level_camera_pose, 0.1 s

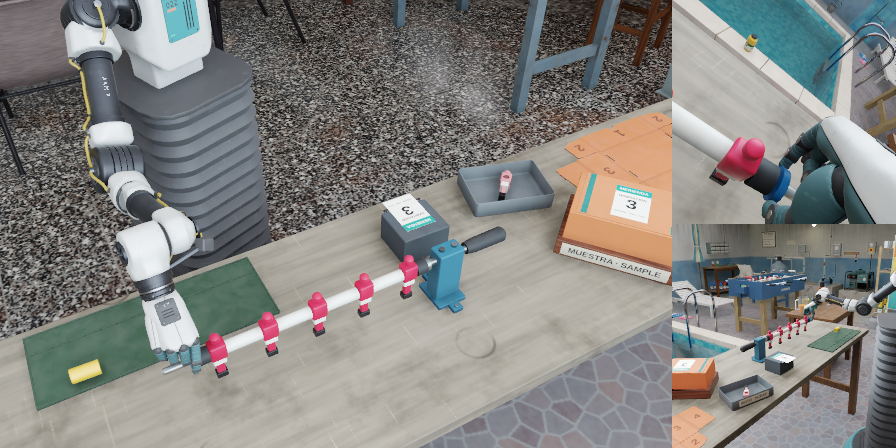R -276 937 690, 1 100 0, 47 0 -88, 22, tips 15 20 124, 15 71 126, 7 45 63, -10 43 56, -22 42 51. Base. Camera 1060, -1 67 74, 100 2 0
R431734423501600500547500412022t500500500i500500500m500500500r500500500l500500500 B500500500

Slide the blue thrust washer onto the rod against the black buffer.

R430730422501600500547500412034t500491500i500510499m500499505r500498502l501499503
